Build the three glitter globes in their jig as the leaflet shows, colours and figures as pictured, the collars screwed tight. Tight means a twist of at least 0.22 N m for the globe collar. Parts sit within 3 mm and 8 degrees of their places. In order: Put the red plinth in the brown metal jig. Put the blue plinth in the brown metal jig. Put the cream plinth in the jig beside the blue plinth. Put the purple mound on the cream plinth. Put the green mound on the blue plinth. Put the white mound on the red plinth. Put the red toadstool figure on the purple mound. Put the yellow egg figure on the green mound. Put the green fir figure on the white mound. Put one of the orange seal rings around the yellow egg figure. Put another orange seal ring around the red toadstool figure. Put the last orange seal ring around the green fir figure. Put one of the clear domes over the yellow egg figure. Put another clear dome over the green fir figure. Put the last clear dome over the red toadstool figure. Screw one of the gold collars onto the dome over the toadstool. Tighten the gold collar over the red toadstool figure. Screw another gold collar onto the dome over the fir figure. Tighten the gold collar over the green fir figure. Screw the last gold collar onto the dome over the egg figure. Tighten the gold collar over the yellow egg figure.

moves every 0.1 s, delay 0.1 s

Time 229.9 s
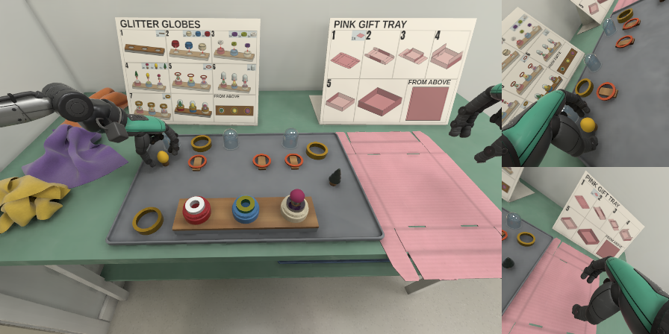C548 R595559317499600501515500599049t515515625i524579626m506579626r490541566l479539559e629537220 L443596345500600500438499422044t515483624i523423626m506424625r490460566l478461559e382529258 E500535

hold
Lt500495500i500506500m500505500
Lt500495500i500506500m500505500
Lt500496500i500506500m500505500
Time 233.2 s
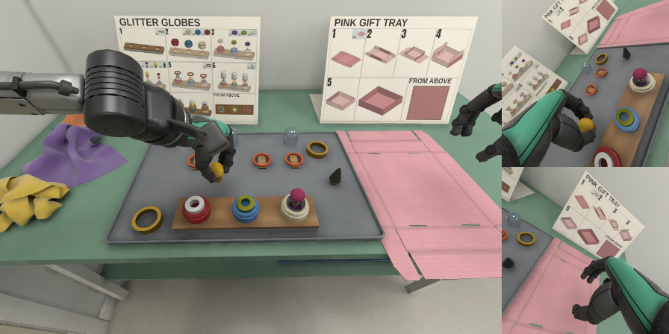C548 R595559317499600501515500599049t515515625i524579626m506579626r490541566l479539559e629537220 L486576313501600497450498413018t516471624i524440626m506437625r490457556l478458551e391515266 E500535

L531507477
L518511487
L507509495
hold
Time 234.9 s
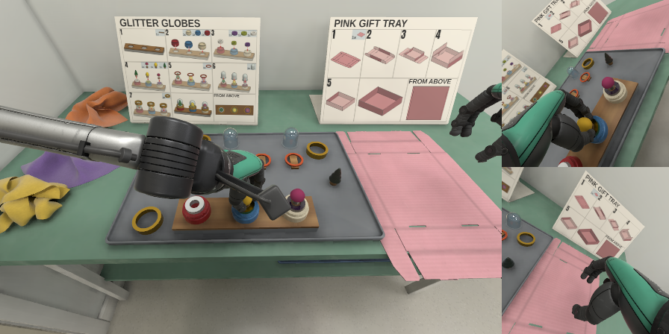C548 R595559317499600501515500599049t515515625i524579626m506579626r490541566l479539559e629537220 L498585304502600500452501412017t515470624i524441625m506437625r490457556l478458551e402514276 E500535

Rt500506499i499496499m500497499r500500499l500500499 Lt499500500i500501500m500501500
Rt500501500i500499500m500499500r500499500l500500501 Lt500501500i500499500m500499500
Rt500505499i500497499m500497499r500500499l500500499 Lt500501500i500498500m500498500
Rt500499500i501500500m500499500r500499500l500500501 Lt500502500i500497500m500498500
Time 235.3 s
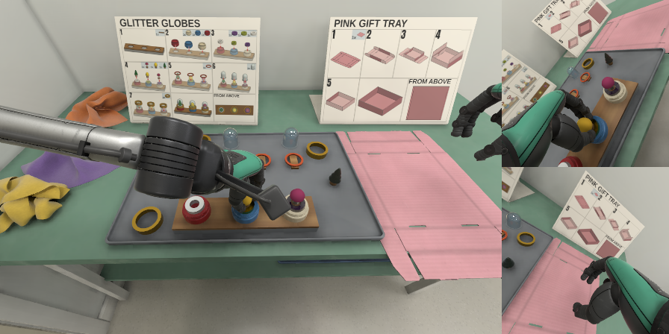C548 R595559317499600501515500599043t515518624i523576625m506577625r490541566l479539559e629537220 L498585304502600500452501412019t515472624i524441625m506436626r490457556l478458551e402514276 E500535

Lt500503500i500497500m500497500
Ri500501500 Lt500508500i500489500m500492500r500502504l500502502
Li500489500l501502503
Li500491500r500502507l501502506
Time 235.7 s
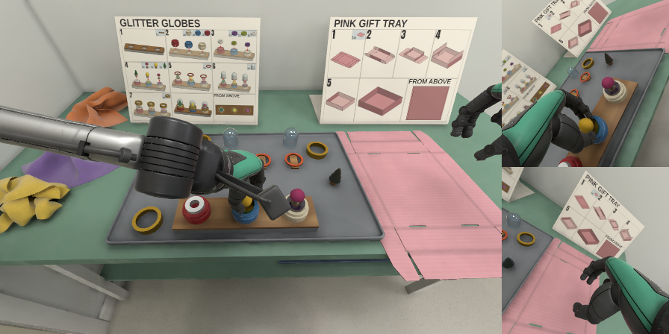C548 R595559317499600501515500599043t515518624i524576625m506576625r490540566l479539560e629537220 L498585304502600500452501412027t515476624i524435625m506431626r490457556l478459552e402514276 E500535

hold
hold
Lr500500502l500500502
R495502501 L498494500r500500502l500500502
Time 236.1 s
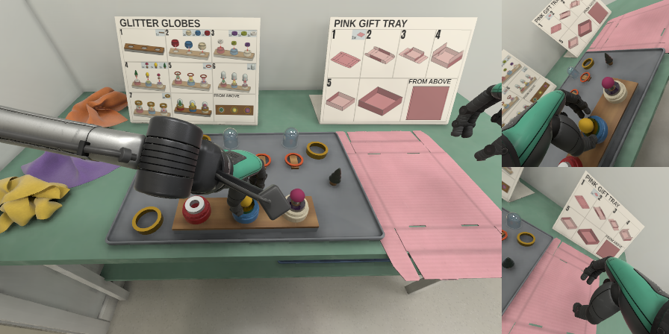C548 R595559317499600501515500599044t515517624i524576625m506576625r490540566l479539560e629537220 L498585304502600500452501412039t515480624i524427625m506426626r490459563l479461557e402514276 E500535

R487505503500499500500 L494484500r500500502
R475510506500496500500 L486471501500499500500
R464514509500492500500 L475460502500497500500
R456518512500489500500 L464456503500494500500e470490464
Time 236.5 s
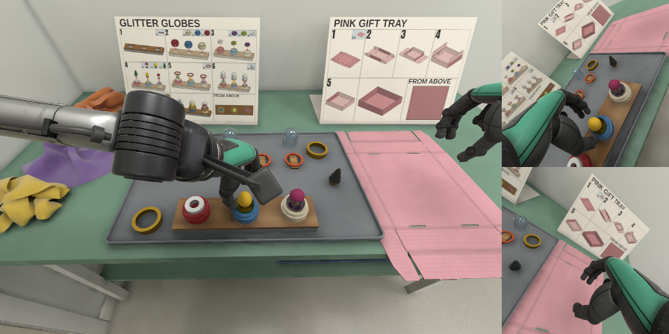C548 R588562319499600500511500599044t515517624i524576625m506576625r490540566l479539560e629536223 L494577305502600500453501412040t515481624i524426625m506426626r490459565l479461559e399512273 E500535

R450520513500487500500 L455457504500491501500e467494459
R448522514500487500500 L448462505499488501500e467503457
R447523514501486500500 L443468505499486501500e469512457
R451526513501488501500 L439476505499485501500e472519457
